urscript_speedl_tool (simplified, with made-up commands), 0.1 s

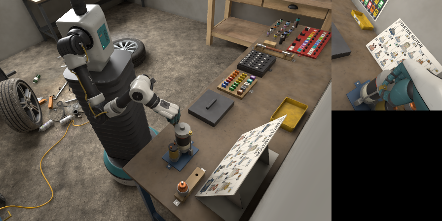R -36 767 640, 12 99 -4, 96 -13 -24, 1, tips 16 35 125, 16 58 126, 6 44 64, -10 41 57, -22 41 52. Base. Camera 970, -7 73 68, 100 10 0

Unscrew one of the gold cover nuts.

speedl(in_tool([0.003, 0.009, -0.001, -0.05, 0.02, -1.63]), a=5)
rq_move(255)
set_thumb([0.000, 0.000, 0.000])
set_index([0.000, 0.000, 0.000])
set_middle([0.000, 0.000, 0.000])
set_ring([0.000, 0.000, 0.000])
set_little([0.000, 0.000, 0.000])
set_base([0.000, 0.000, 0.00])
